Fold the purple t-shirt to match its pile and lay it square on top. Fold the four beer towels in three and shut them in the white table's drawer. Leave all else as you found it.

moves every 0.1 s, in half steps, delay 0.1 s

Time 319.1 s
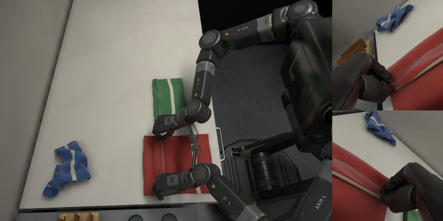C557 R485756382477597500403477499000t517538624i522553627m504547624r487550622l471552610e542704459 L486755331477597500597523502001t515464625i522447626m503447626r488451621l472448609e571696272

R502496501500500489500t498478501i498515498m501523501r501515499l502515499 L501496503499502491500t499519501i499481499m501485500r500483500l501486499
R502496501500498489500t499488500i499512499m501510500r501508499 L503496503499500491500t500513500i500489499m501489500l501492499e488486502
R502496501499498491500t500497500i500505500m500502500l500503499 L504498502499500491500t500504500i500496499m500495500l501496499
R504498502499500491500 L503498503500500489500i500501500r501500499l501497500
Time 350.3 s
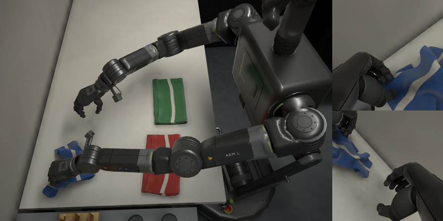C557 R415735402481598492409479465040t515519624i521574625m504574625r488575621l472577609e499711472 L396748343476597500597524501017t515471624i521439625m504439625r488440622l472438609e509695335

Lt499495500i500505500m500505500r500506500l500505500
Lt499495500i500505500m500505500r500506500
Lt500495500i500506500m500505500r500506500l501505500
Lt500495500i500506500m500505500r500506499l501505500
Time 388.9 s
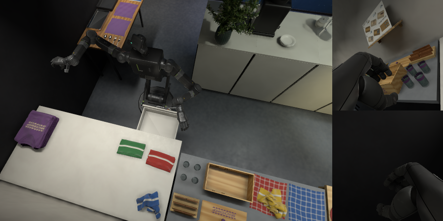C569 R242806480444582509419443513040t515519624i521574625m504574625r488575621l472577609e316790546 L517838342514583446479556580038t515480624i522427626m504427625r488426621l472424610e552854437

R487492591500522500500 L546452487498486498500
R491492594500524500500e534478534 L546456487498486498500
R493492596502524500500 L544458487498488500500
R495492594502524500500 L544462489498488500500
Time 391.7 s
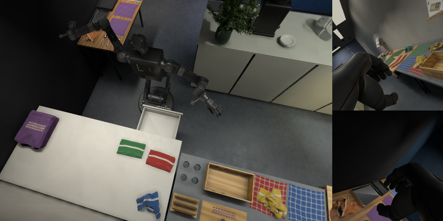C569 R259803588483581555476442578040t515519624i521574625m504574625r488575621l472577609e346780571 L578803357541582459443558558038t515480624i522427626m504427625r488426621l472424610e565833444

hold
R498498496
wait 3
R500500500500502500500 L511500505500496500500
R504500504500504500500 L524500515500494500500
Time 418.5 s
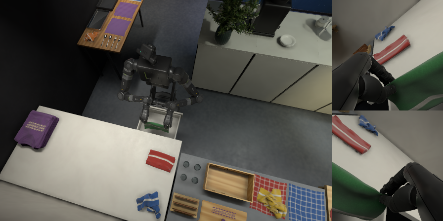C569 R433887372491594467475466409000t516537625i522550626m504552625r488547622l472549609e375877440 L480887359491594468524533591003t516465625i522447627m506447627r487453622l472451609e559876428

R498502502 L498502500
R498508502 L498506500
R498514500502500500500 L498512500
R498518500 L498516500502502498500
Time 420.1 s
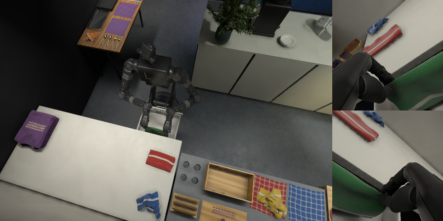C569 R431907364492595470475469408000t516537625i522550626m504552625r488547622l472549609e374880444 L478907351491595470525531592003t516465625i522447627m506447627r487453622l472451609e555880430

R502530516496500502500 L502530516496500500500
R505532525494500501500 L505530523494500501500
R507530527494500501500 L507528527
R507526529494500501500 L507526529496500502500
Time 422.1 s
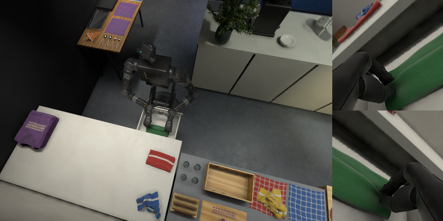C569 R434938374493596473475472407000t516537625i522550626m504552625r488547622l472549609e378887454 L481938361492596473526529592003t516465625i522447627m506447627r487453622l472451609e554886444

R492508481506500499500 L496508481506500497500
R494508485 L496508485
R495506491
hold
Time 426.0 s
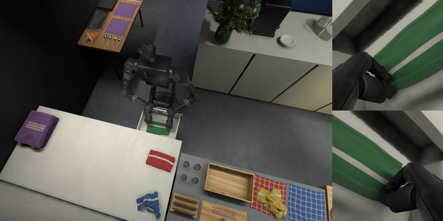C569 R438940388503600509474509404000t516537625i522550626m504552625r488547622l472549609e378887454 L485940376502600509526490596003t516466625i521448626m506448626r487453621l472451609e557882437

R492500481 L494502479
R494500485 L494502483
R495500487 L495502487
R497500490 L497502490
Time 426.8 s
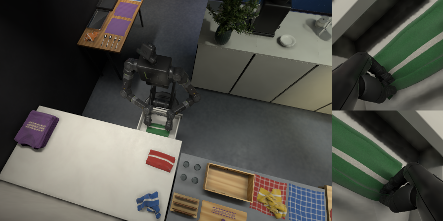C569 R437940383503600509474509404000t516537625i522550626m504552625r488547622l472549609e378885451 L483940371502600509526490596003t516466625i521448626m506448626r487453621l472451609e554882433

hold
R498502498498500502500 L498502498498500500500
R496500496 L497502494496500500500
R497500492496500502500 L497502492494500501500
R495500489494500501500 L495500487492500501500
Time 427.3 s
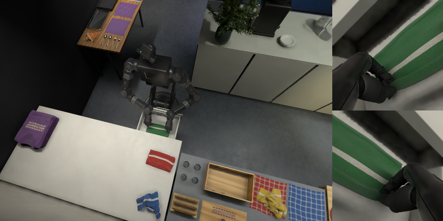C569 R436940383502600507474508404000t516537625i522550626m504552625r488547622l472549609e378886451 L483940370502600508526492596003t516466625i521448626m506448626r487453621l472451609e554882434

R495500487490498501500 L496500485490500503500
R494500485490498503500 L494500483490500503500
R494498485490500503500 L494500483488500503500
R496498483488500503500 L494500483488500503500
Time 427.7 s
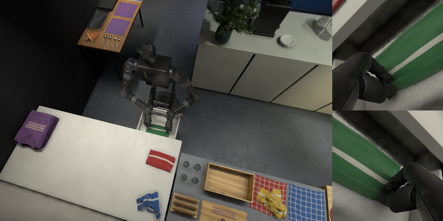C569 R436940380500600501475501403000t516537625i522550626m504552625r488547622l472549609e378886451 L482940367501600501526499597003t516466625i521448626m506448626r487453621l472451609e554883435

R494500483488500503500 L496500483488500503500
R494500483488500503500 L496500481487500505500
R496500485490500503500 L494500483487500505500
R496500485489500505500 L494500483488500503500
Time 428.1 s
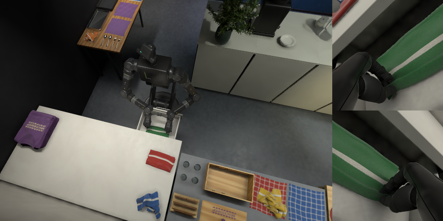C569 R435940376498600492475492404000t516537625i522550626m504552625r488547622l472549609e378886451 L482940364498600492526508596003t516466625i522448626m506448626r487453622l472451609e553884436

R496498485487500505500 L494500483488500503500
R494498485488500503500 L494500483488500503500
R494500485488500503500 L494500483487500505500
R494500483488500503500 L496500483487500505500
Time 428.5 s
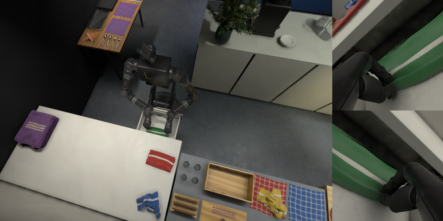C569 R434940373496599484475483405000t516537625i522550626m504552625r488547622l472549609e378886452 L480940360496599484526517595003t516466625i522447626m506448626r487453622l472451609e552885437

R496500483488500503500i496478489 L496500483488500503500
R494500481488500503500 L494498481488500503500
R492500481488500503500e501496492 L492498479488500503500i497524489
R492498479488500503500 L493500477488498503500
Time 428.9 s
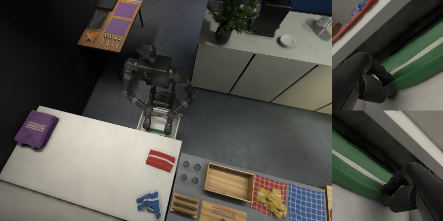C569 R433940369494597475475474407000t516537625i522551626m504552625r488547622l472549609e379886452 L480940356494597475526526593003t516465625i522447626m506447627r487453622l472451609e550886439

R492498479490500503500 L492500479490500503500
R494498483492500503500 L494500483490500503500
R495498487492500503500 L495498487492500503500
R497500492 L497498492
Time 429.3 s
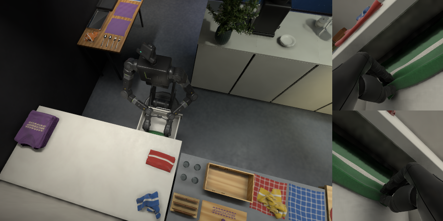C569 R432939364491595469476467409000t515538625i522551626m504552625r488547622l472549609e380886450 L478940352492594468525533591003t516465625i522447626m506447627r487453622l472451609e548888440

R496500496
L498498498498500500500
hold
hold
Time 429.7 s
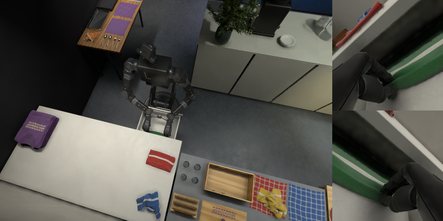C569 R431939363491594467476466409000t515538625i522551626m504552625r488547622l472549609e380886450 L478939351491594467525534591003t516465625i522447626m506447627r487453622l472451609e547888440

hold
hold
R500500500 L500500500
hold
R500500500
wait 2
Rt504533484i497481491m501492496r500502500l500502500 Lt503466484i497521491m499510494r500498500l499498501
R500498502t501515493i499495497m500502498r499511501l499508501 L500498500t501483493i499505498m498499497r499489501l498490502
R500496502t500494499i499512500m500514500r499523502l499519501 L500496502502500500500t499503498i499490500m498485500r499485501l499484501
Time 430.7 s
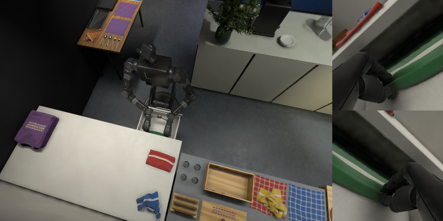C569 R431940363491594467476466409000t516538625i522552626m504553626r488548622l472550609e380886450 L478940351491594467525534591003t516465625i522447626m505446627r487452622l472449609e547888440

R500496502502500498500t499485500i499516500r500516500l500520500 Lt499511499i499488498m500488499r500482501l500482500
R498494502t500483500i499518499m500515500 L498494502502500500500t499514500i499484498m500487499r501489499l501489499e507494491
R498494502t500488501i499511499m500508500r501505499l501507499 L498494504502500498500m500493499r501492499l501493499
R500494504502500500500t500497500i500503499m500503500 L500492502502500498500t500504501i500494500m500497500r500495499l501496499
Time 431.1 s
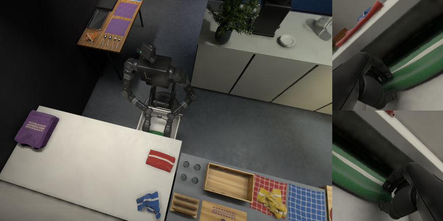C569 R431939364492594468476467409030t515524624i521569626m504569625r487566622l472570610e380886450 L478939351491594468525533591029t515475624i521432625m504431625r487433622l472431610e548888439

R500496504i500499500 L500496504i500500501r500497500
R500496502502502498500 L500496502502500500500t500499500i500502500m500501500
R498496502 L500496504t500499500
hold
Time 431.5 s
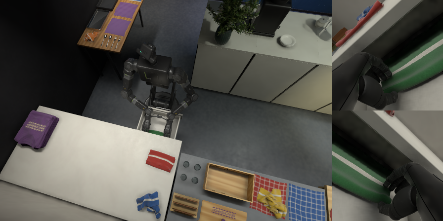C569 R432938364492595470475468408032t515523624i521570625m504570625r488570622l472572609e380886450 L478938352492595469525532592032t515477624i521430625m504430625r487430622l473428609e549887439

hold
hold
R500494502 L498492502
R501486506 L500484504
R501476508502498500500 L501476508
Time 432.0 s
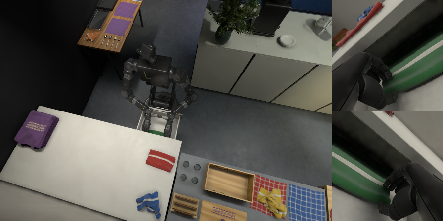C569 R432937365492595470475469408031t515523624i521570625m504570625r488570622l472572609e379886450 L478937352492595469525532592031t515477625i521430625m504430625r487430622l473428609e549887439

R501470510 L501470510502500500500
R502462514 L500462514502500498500
R504458519502500500500e488494499 L504456517502500498500
R505454523504500498500e486492496 L505454523504500498500
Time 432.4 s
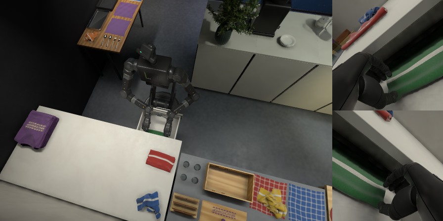C569 R432931367492595470476469408031t515523624i521570625m504570625r488570622l472572609e377885451 L479931355492595470525531592031t515477625i521430625m504430625r487430622l473428609e552885439

R505454525506500499500 L505454525506500499500
R505456523508500499500 L503454523508500497500
R504454517508500497500 L504454519510500497500
R503452510508500497500 L503454510510500497500
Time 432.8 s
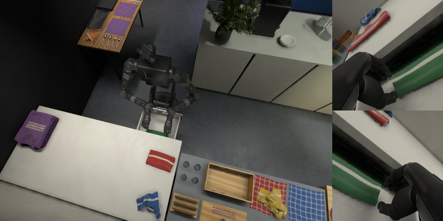C569 R434922372493597475475474407031t515523624i521570625m504570625r488570622l472572609e375884450 L480921359493597475525526593031t515477625i521430625m504430625r487430622l473428609e556882438

R501452506510500497500 L501452506508500497500
R502450504510500497500e501488478 L502450504508500497500
R502450502510500497500e501486474 L502450502508500497500
R502456500508500499500e503488476 L502456500508500497500
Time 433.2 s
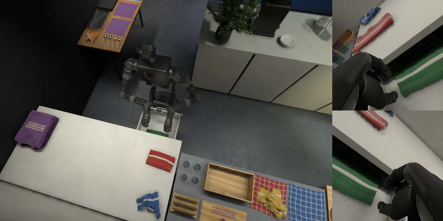C569 R434912374495598481475481405031t515523624i521570625m504570625r488570622l472572609e375882447 L481911361495598481525520595031t515477625i521430625m504430625r487430622l473428609e558880434

R502462500506500499500 L500462500508500499500
R500472500506500499500 L500470500506500499500e501488476
R500478500 L500478500504500498500
R500488502 L498488500
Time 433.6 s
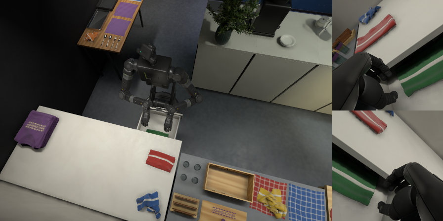C569 R435905374496599486475486404031t515523624i521570625m504570625r488570622l472572609e376880443 L482904361496599486526515596031t515477625i521430625m504430625r487430622l473428609e558877428

hold
hold
hold
B500503500
B501513500
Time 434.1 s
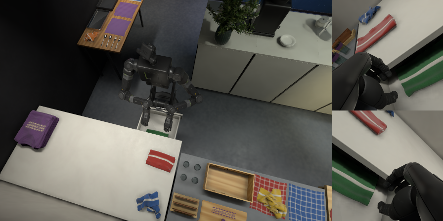C569 R435904374496599486475486404031t515523624i521570625m504570625r488570622l472572609e376880443 L482904361496599487526514596031t515477625i521430625m504430625r487430622l473428609e558877427

B502526500
L508500499 B503539500
B503547500
B503551499
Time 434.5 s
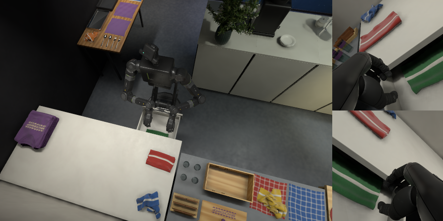C569 R444904371497599486475486404031t515523624i521570625m504570625r488570622l472572609e386880439 L490903358497599486526514596031t515477625i521430625m504430625r487430622l473428609e568877424

B503552499
B503547500
B502538500
B502527500
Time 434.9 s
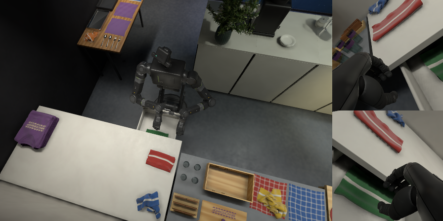C569 R467904363496599487475486404031t515523624i521570625m504570625r488570622l472572609e407880432 L513904350496599487526514596031t515477625i521430625m504430625r487430622l473428609e589877417

B501514500
hold
hold
hold
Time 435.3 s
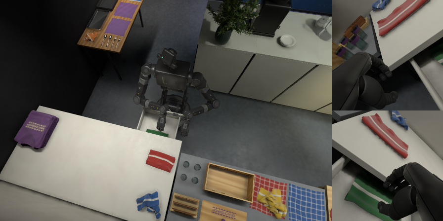C569 R473904361496599487475486404031t515523624i521570625m504570625r488570622l472572609e414880430 L520904348496599487526514596031t515477625i521430625m504430625r487430622l473428609e596877414

R504498498
hold
hold
hold
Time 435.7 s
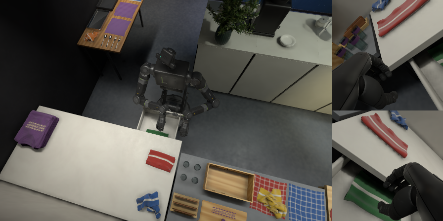C569 R473904361496599486475486404031t515523624i521570625m504570625r488570622l472572609e414880430 L519904348496599487526514596031t515477625i521430625m504430625r487430622l473428609e596877414

hold
R493492493t500497500i500504500m500504500r500504499l501504500 L493492493t500503500i500496500m500497500r500496500l500496500
R492486485t500495500i500505500m500505500r500506499l501505500 L490486485t500505500i500495500m500495500r500495500l500495500
R487480474502500498500r500505500 L487480476502500498500
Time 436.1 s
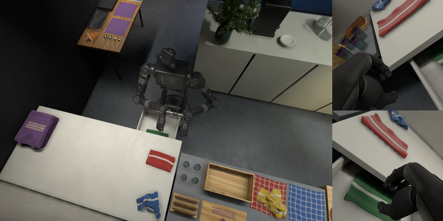C569 R472903360496599486475486404032t515523624i521571625m504571625r488571622l472573609e414880429 L519903348496599486526514596032t515477625i521430625m504429625r487429622l473427609e596877414

R480478467504500498500l500502500 L482476468504500498500
R473472457504500498500 L475472457r500499500
R470472448 L472472448502500498500
R468476444502500498500 L468476444504500498500
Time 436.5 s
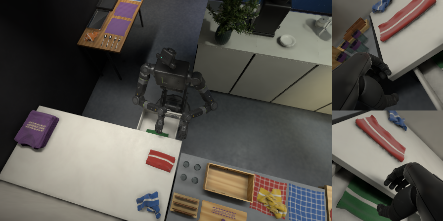C569 R469899354497599489475488404041t515519624i521575625m504575625r488576622l473577609e413876426 L516899341497599488526512596041t515481625i521425625m504425625r487425622l473423609e590877407

R468480442502500498500 L466480442
R467484440502500498500e495470471 L466484442502500500500
R467486440502502498500 L467486440502500498500
R465488440502502498500 L467488438502500498500
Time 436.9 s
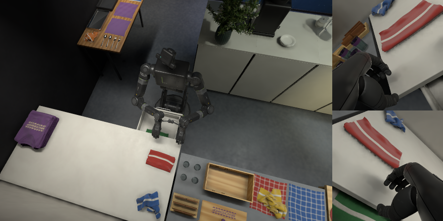C569 R463895341498600491475491404041t515519624i521575625m504575625r488576622l473577609e413871420 L509895329498600491526509596041t515482625i521425625m504425625r487424622l473423609e580876397

R469490440502500500500 L467490440
R467492440 L469490440500500500500
R469494440500500500500 L469492440
R471498440 L471498438
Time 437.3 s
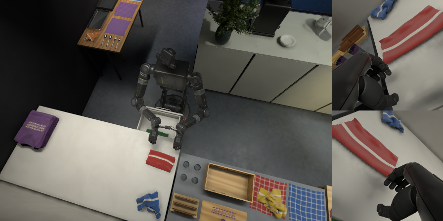C569 R456893328498600493474493404041t515519624i521575625m504575625r488576622l473577609e414866415 L503893315499600493526507596041t515482625i521425625m504425625r487424622l473423609e569872388

R473500440 L473502440
R474504447 L476506449
R481506458 L479506457
R486506468 L486506468
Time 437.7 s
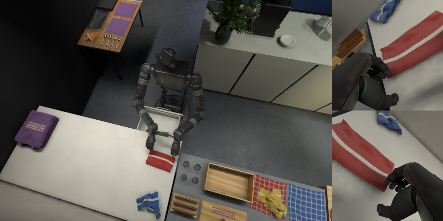C569 R450894315498600494474494404041t515519624i521575625m504575625r488576622l473577609e417861409 L497894302499600493526507596041t515482625i521425625m504425625r487424622l473423609e560868382

R490504479 L490502479
R493502489 L495502491
L498498498
L500498502500500500500
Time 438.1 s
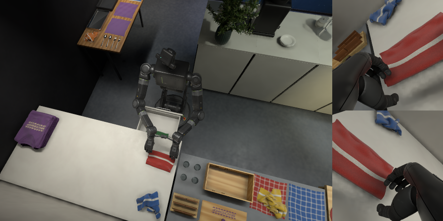C569 R448896310498600494474493404041t515519624i521575625m504575625r488576622l473577609e419858407 L495896297498600493526507596041t515482625i521425625m504425625r487424622l473423609e556866380

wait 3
L500496502
R500496504
hold
L500496504
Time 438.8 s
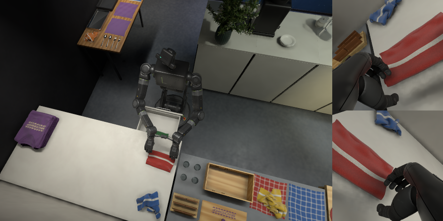C569 R448896310498600493474493404041t515519624i521575625m504575625r488576622l473577609e419859407 L495896297498600493526507596041t515482625i521425625m504425625r487424622l473423609e555866380

hold
hold
hold
R498498496 L497500492
R497500490 L494502479
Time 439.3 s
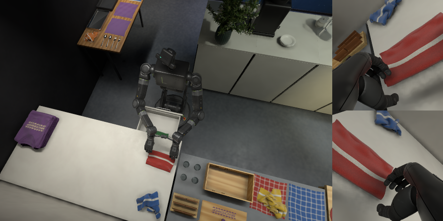C569 R448896310498600493474493404041t515519624i521575625m504575625r488576622l473577609e419859407 L495895297498600493526507596041t515482625i521425625m504425625r487424622l473423609e556866380

R498506484 L491506471
R496514483 L491514471
R496524485 L495524477
R497530492 L496530485
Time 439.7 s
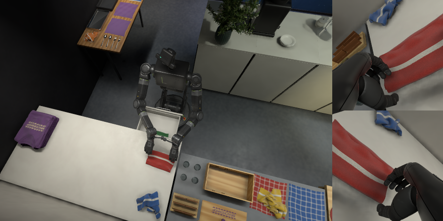C569 R448898306498600493474493404041t515519624i521575625m504575625r488576622l473577609e422857406 L494898292498600494526507596041t515482625i521425625m504425625r487424622l473423609e551864378

R498530496e506500497 L499530494
R498524500e504500498 L500524500
R498512502 L500514502
hold
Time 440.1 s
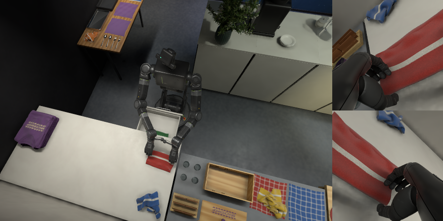C569 R447904305498600493474493404041t515519624i521575625m504575625r488576622l473577609e423857405 L493904289499600493526507596041t515482625i521425625m504425625r487424622l473423609e549865378

hold
hold
L500498502
R500500502 L500500502
R500504502 L500502502
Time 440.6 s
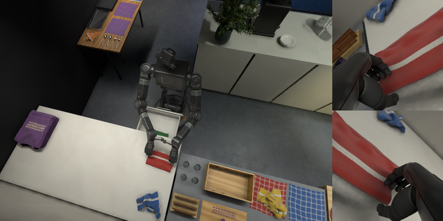C569 R447904305498600493474493404041t515519624i521575625m504575625r488576622l473577609e424858405 L493905289498600493526507596041t515482625i521425625m504425625r487424622l473423609e549865378

R500504502 L500504502
R500504502 L500504502
R500504502 L500504502
R500504502 L500504502
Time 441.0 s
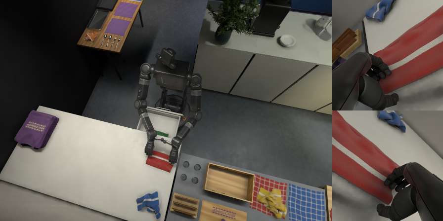C569 R447906305498600493474493404041t515519624i521575625m504575625r488576622l473577609e424858405 L493906289498600493526507596041t515482625i521426625m504425625r487424622l473423609e549865378

R500504502 Li500499500
R500504502 Lm500499500
Rm500501500
Li500499501
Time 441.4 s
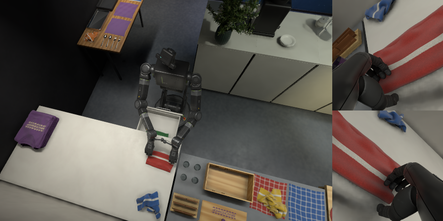C569 R447907305498600493474493404041t515519624i521575625m504575625r488576622l473577609e424858406 L493906289498600493526507596041t515482625i521425625m504425625r487424622l473423609e549865378

Ri500501500
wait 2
L500502502m500499501
R500502502
Li501498500
R500502502 L500502502
Rm500501501
R498504502 L500504502
hold
Ri501500501
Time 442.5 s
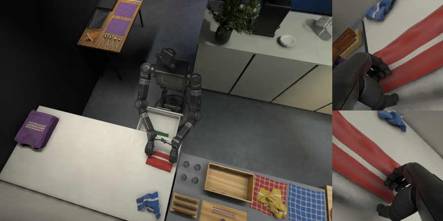C569 R447907305498600493474492404041t515518624i521575625m504575625r488576622l473577609e425858406 L493907289498600493526508596042t515482625i521425626m504425625r487424622l473423609e549865379

hold
Li500499500
Ri500501500
Rt500503500i500496500m500498500r500497500l500498500 Lt500497500i500503500m500502500r500503500l500504500
Rt500505500i500494500m500495500r500495500l500495500 Lt500494500i500505500m500505500r500505500l500506500
R500504502i500494500m500495500r500495500 Li500505500m500505500r500505500
R500504502502498498500t500504500i500493499m500495500r500495500l500495500 Lt500495500i500506500m500505500r500505500l500505500
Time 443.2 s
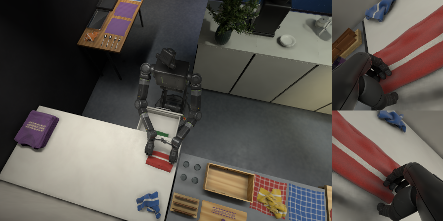C569 R447907304498600492474492404035t515522624i521572626m504572625r488572622l473574609e424858406 L493907289498600492526508596035t515478625i521428626m504428625r487428622l473427609e549865378

Rt500504500i500493499m500495500r500495500l500495500 Lt500495500i500506500m500505500r500505500l500505500
Ri500494500m500495500r500495500l500495500 L502504504502498500500t500495500i500506500m500505500r500505500l500505500
Rt500504500i500495500m500495500r500494500l500495500 L502504502t500495500i500506500m500505500r500505500l500505500
Rt500504500i500495500m500496500r500494500l500495500 Lt500495500i500507500m500504501r500505500l500504500
